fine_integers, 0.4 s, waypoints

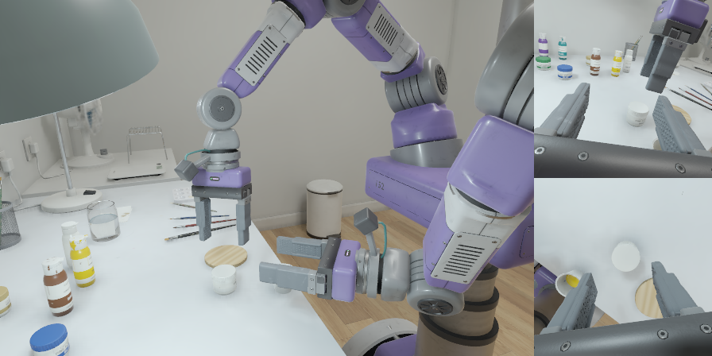R 524 -54 850, 4 10 -99, 80 -60 -3, 66. L 464 60 851, 80 -60 0, -60 -80 -1, 76. Camera 619 515 1130, -29 -91 -29, -95 31 -3
52393,-5441,84971,-27459,-13598,-1298,6600,46353,6019,85126,18510,-6253,18552,7600

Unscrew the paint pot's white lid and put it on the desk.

52718,-4946,83309,-28553,-13058,-32,6600,46326,5982,85148,18503,-6266,18547,7600
